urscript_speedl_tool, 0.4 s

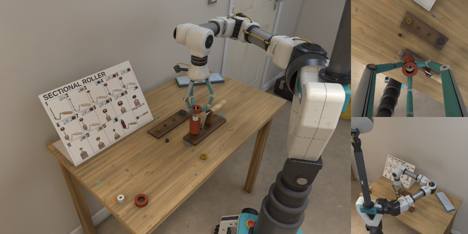R 88 614 889, 0 100 0, 68 0 74, 40, tips 0 -25 198, 23 14 199, -23 14 199. Base. Camera 1555, 0 59 80, 100 -1 0

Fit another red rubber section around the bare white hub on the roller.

speedl(in_tool([-0.002, -0.001, 0.069, 0.00, 0.00, 0.00]), a=5)
rq_move(219)
set_thumb([0.000, 0.000, 0.000])
set_index([0.000, 0.000, 0.000])
set_middle([0.000, 0.000, 0.000])
set_base([0.000, 0.000, 0.000])
